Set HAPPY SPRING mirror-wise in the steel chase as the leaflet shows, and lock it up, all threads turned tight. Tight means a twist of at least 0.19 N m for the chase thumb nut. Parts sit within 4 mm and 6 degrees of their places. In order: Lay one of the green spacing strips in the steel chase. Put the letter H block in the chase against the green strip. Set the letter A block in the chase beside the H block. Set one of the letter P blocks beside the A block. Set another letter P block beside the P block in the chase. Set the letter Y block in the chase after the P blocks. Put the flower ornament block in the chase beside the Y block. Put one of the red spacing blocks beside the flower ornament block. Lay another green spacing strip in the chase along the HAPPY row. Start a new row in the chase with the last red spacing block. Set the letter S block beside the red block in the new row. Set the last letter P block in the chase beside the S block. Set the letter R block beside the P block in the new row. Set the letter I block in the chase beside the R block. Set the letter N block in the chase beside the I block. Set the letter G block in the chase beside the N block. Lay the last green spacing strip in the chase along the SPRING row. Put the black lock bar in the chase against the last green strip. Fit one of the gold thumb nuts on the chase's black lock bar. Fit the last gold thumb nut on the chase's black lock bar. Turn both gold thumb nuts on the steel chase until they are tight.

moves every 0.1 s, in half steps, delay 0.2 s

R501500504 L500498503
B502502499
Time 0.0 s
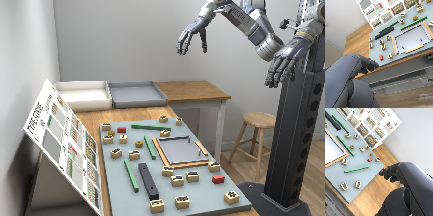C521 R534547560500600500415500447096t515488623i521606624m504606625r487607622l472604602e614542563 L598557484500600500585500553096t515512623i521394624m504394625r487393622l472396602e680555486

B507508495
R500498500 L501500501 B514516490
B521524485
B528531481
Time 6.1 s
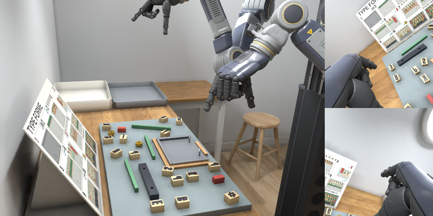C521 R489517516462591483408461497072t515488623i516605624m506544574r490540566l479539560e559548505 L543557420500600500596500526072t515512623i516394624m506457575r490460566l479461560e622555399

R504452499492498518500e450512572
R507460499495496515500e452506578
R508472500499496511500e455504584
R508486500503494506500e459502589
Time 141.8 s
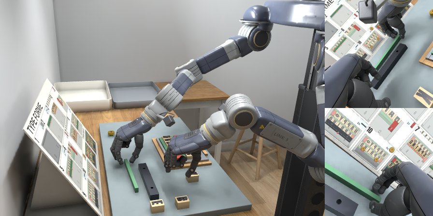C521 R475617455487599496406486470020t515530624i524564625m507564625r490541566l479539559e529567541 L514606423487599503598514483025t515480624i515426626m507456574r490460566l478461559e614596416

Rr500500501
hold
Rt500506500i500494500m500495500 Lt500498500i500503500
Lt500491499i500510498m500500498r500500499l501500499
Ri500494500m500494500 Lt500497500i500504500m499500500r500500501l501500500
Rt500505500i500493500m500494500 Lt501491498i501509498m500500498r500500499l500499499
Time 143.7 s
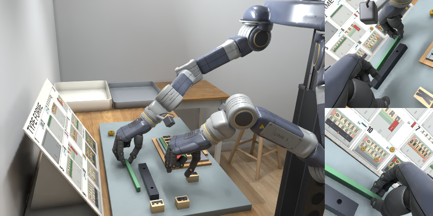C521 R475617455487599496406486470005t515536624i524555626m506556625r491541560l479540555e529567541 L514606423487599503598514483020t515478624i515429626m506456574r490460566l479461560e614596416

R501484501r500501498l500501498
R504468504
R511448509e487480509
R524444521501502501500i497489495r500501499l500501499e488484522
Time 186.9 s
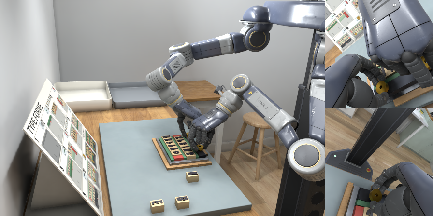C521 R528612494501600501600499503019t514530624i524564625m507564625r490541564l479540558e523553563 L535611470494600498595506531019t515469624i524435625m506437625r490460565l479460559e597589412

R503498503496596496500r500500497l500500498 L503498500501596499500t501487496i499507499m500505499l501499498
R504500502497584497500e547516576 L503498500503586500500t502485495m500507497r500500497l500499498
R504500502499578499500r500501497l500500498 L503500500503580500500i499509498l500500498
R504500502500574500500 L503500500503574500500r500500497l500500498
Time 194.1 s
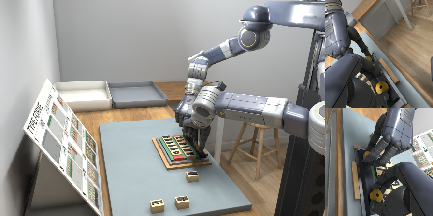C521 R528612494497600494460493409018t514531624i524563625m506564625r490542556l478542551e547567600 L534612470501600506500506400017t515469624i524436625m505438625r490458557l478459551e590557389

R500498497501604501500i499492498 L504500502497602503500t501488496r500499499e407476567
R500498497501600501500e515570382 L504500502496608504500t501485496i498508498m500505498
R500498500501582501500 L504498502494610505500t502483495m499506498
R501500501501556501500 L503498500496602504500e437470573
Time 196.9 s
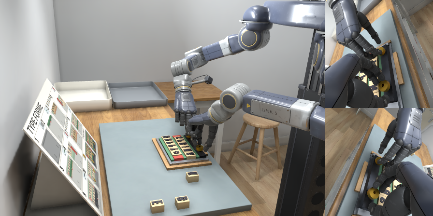C521 R527609496500600494511494401028t515525624i524568625m506568625r490540564l478539558e542562599 L535609468490599501551506414028t515475625i524432625m506432625r490460565l478461559e603560386

R500498500501406501500 L497498511501406499500
R502500493503398503500e437472398 L495500510504396499500
R505502488503390506500 L498504504506390500500
R505506488503388506500e452462379 L503508500506400500500
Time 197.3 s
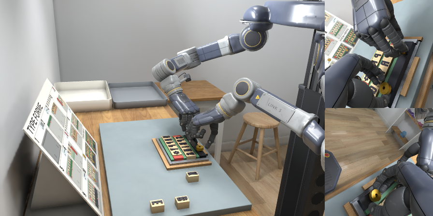C521 R527609496504600496576494435028t515525624i524568625m506568625r490540566l478539559e532560586 L535609470492600497595507471028t515475625i524432625m506432625r490460566l478461559e604578396

R505510493501388507500e466462385 L504512499504420499500
R503510497500400506500e481470404 L504514499501448499500
R503508500500420503500e490476426 L503512500
R503504500501450501500e494478452 L503508500497496500500
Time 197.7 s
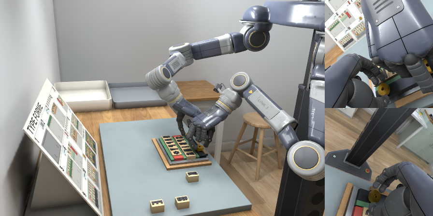C521 R528611494502600499599498513028t515525624i524568625m506568625r490540566l478539559e522552561 L534610470494600498593506537028t515475625i524432625m506432625r490460566l478461559e598593417

R501500501501480501500
hold
R501500501
L501498501500500500500
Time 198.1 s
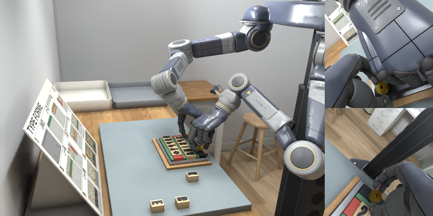C521 R528612494501600500590499543028t515526624i524568625m506568625r490540566l478539559e521548551 L535612470494600497591507542028t515475625i524432625m506432625r490460566l478461559e597594420

hold
Rt500504500i500495500m500495500 Lt500493500i500505500m500504501
R501500501500502500500
R501500501500504500500i500495500m500495500 Lt500494500i500506500m500505500
R501500501500510500500t500504500i500495500m500499500 L501500501500502500500t500500499i500501500m500506500
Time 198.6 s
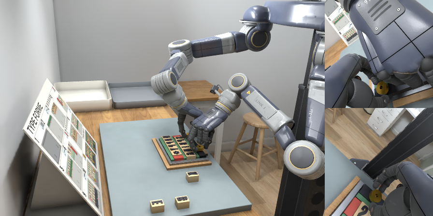C521 R528612494501600500591499542026t515526624i524567625m506567625r490540566l478539559e521548551 L535611470494600497591507542026t515474625i524433626m506433625r490460566l478461559e597594420

R501500501500520500500t500499500i500499500 L501500501500504500500t501493498i499503499m500503498
R501500501500544500500t501506499i499497499m500496499r500500499 L503500500500510500500t501486496i499506498m500505497r500500497l501500498
R501500501499570499500t502512497i498495498m500493497r500500497l501501498e507518558 L503500500500520500500t502482495i499508497m500506496
R501500501499590496500t502516495i498492497m499491496l501501497 L503500500500544500500t501486496i499506498m500506498r500500497l501500497e524478449
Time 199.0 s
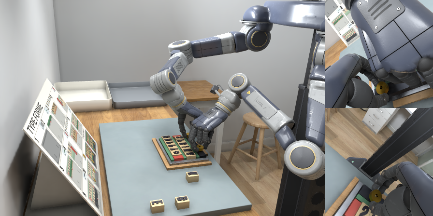C521 R528611494501600501594499535021t514528624i525563626m506565626r490540566l478539559e521549553 L535611470494600497591507541020t515471625i524437626m506437626r490460566l478461559e597594420

R501500501497604494500t502513496i499494498m499492497r500500497 L500498500500570500500r500500497
R501500501496608493500t501510497i499495498m500494497r500500497l501501498e538534608 L501498499500590500500l500500498e539436400
R501500501496606493500m500494498l501501498 L503500500501602499500t501485496i499506499m500507498r500500497l500500498
R501500501496596496500t501509498i499496499r500500497l500500498e551524592 L503500500501596499500t501484495i499507498m500508497r500500497l500499498
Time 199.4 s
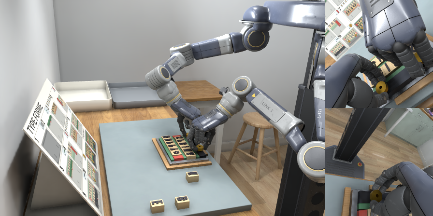C521 R528612494503600499596497471017t515530624i524562625m506564625r490540563l479540556e524555570 L535612470494600499599506509018t515470624i524437625m506436625r490460562l479461556e602589409

R501498501499588499500l500500498 L503500500503586500500t501483494i499509497l500499498
R501500501500582500500r500501497l500500498 L503500500503582500500m500509496r500499497l500499498
R501500501500578500500t500509498l500501498e534496553 L501500499501578499500t501483495l500499498
R503500503500576500500r500501498l500501498e535506541 L500500500501576499500l500499498e458448489
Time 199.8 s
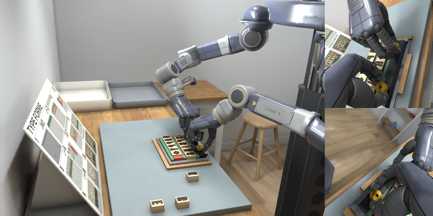C521 R528612494504600495551494414018t515530624i524563625m506564625r490540560l479540554e534559590 L535612470495600503581506442017t515469624i524437625m506436626r490460559l479460554e605569390

R503500500499576501500t500510497i499494498m500493497r500501498e542532529 L500498500501576499500
R503500500499578501500t500511497i499492498m500491497l500501499 L500498500501578499500r500499499
R503500500500578500500t501513496r499501499e543564497 L500498503503580500500
R503500500500582500500m500491496r499502499 L500498503501584501500
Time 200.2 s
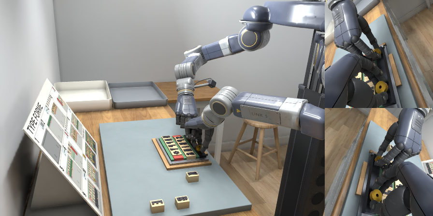C521 R528612495500600494503494400018t514531624i524563625m506564626r490541557l478541552e543562600 L535612470498600505543506410017t515468624i525437625m506436625r490459557l478459552e596556386

R500500500500588500500 L501498504499588501500r499499499
R500500500501594501500 L503498503497594500500e408480556
R500500500501604501500 L503498503496602501500
R500498500501602501500 L503498503496608504500e407466576
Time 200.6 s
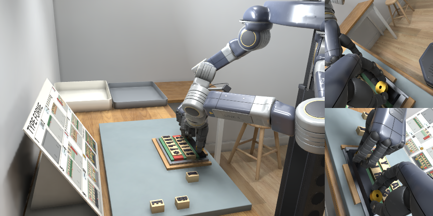C521 R528612494497600494445493417017t513531624i524562625m506564625r490543556l478542551e553579595 L534612469501600506483506402017t515469624i525437625m506436625r490458556l478458551e582557394

R501498501501582501500t503515496i499495498m499492497 L503498503496610504500
R501500501501554501500e498518432 L503498503496602504500e434470576
R501500501501526501500 L503498503497580503500
L504498502499554501500
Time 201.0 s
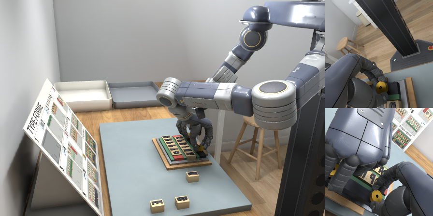C521 R528612494494600498402493480017t513530624i524561625m506564625r490543556l478542551e559595572 L534612470502600502413503451017t515469625i524438625m506436625r490458556l478458551e563551409

L504498502499526501500
L504498502499508501500
hold
Lt501481494i498507498m499507497r500499500
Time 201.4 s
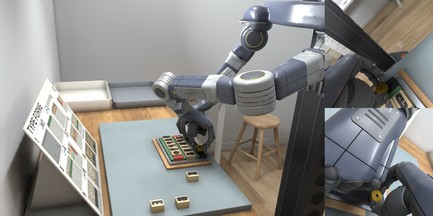C521 R528612494493600499401493491017t514530624i524561625m506563625r490543556l478542551e558595568 L534612470502600500400502491017t515470625i525438625m506437625r490458556l478458551e557548418

R501498501t501509498i499497499m500495498 Lt501489497i499504499m500504499
R501494501t500502500i500499500m500499500 L503494500t500498500i500501500m500501500r500500499
R501490501t500499500i500501500m500501500 L503490500501490501500t500501500i500499500m501499500r500501500
R501486501t500498500i500503500m500503500 L503486500503466503500t500502500i500498500m500498500e516500472
R503486500500490500500t500498500i500503500m500504500 L504488499504438502500t500503499i500496499m500496499e532504449
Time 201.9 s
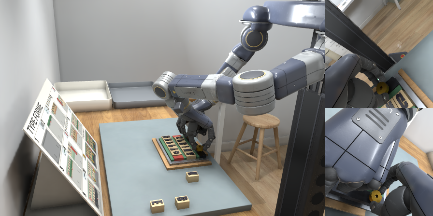C521 R528611494493600499401493491019t514529624i524562625m506564625r490543556l478542551e558595568 L534611470502600500400502492019t516471625i524438625m506437625r490457556l478458551e557548418

R503492500500466500500m500503500 L503492497507410502500t500503500i500496500e558520426
R501496501503438500500i500503500r500498504l501498502 L502496493508392500500t500503500m500498500r500502502l501502502e584536414
R501498501501410499500t501499500r500499503l500499503e495454605 L505498488511386501500t500501500r500501506l501502505
R501500504500396500500i499502500r500498507l501498505 L508498488510390502500r500501505l500501504
